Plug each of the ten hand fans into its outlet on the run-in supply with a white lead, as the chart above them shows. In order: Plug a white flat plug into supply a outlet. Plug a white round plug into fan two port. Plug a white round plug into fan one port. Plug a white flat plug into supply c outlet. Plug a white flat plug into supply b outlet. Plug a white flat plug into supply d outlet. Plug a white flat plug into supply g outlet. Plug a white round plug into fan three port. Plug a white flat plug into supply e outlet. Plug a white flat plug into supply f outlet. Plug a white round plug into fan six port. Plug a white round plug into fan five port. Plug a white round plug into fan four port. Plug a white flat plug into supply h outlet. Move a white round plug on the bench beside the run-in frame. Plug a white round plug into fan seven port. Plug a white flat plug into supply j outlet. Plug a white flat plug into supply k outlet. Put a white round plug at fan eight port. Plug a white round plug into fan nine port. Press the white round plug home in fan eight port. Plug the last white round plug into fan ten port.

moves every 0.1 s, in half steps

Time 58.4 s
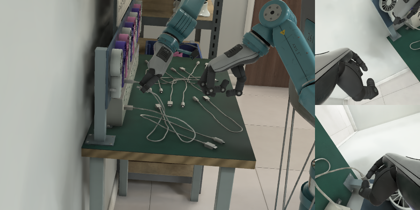C523 R497617549449586506488500401001t519535607i519556608m507545562e549547631 L545599499500600500599500517013t518473606i517433607m506457575e599588448

R460510485500484500500t502520487i504483488
R468504495
R480502500t501516490i503487492m500500499
R490500500t500512492i502491494
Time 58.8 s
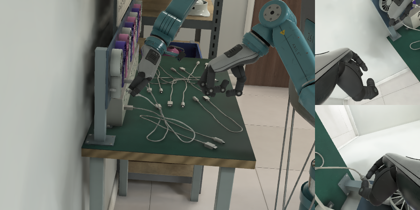C523 R490618547448586503495500400001t519535607i519556607m507545562e548544624 L545599499500600500599500517013t518473606i517433607m506457575e599588448

Rt500510493i502492495
hold
Ri501493496m500500501
hold
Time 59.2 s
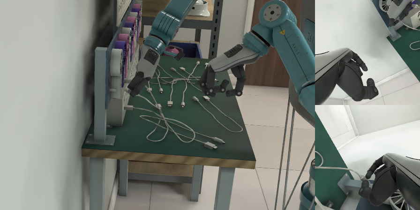C523 R489618546448586503495500400001t519535607i520556607m507545562e548544624 L545599499500600500599500517013t518473606i517433607m506457575e599588448

hold
hold
hold
hold
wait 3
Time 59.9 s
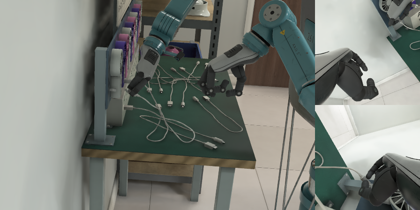C523 R489618547448586503495500400001t519534607i519556607m507545563e548544624 L545599499500600500599500517013t518473606i517433607m506457575e599588448

hold
hold
hold
hold
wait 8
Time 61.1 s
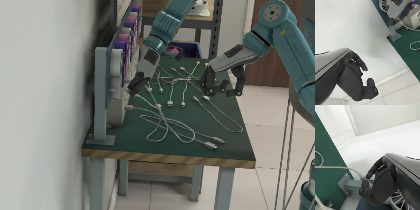C523 R489618547448586503495500400001t519535607i519556607m507545563e548544624 L545599499500600500599500517013t518473606i517433607m506457575e599588448

hold
hold
Rt499511493i501493497
hold
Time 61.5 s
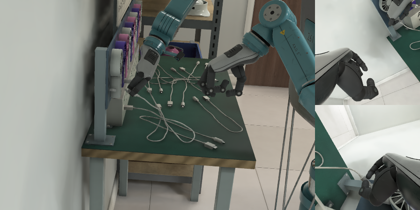C523 R489618547448586503495500400001t518535606i519556607m507545563e548544624 L545599499500600500599500517013t518473606i517433607m506457575e599588448

hold
hold
R500502500498500500500i502491495
R498502500498504491500
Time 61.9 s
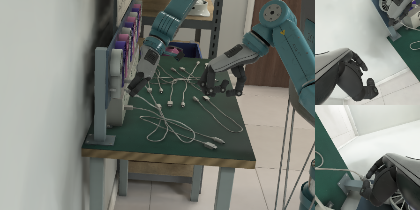C523 R489618547449586502495500400001t517536605i519557608m507545563e548544624 L545599499500600500599500517013t518473606i517433607m506457575e599588448

R496504501498508483500
R494502499498510479500
R496504499498508479500t501509495i501490493
R498502500499504487500
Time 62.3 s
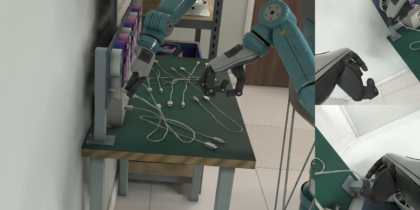C523 R489619547462592504489500401000t517536605i518557609m507545563e547545621 L545599499500600500599500517013t518473606i517433607m506457575e599588448

R500500500499502496500
hold
hold
R496502501
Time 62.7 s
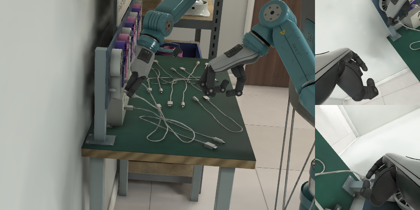C523 R489619547463593504488499401001t517536605i518557609m507545563e547546621 L545599499500600500599500517013t518473606i517433607m506457575e599588448

R493502503
R493500503
R494498501
hold
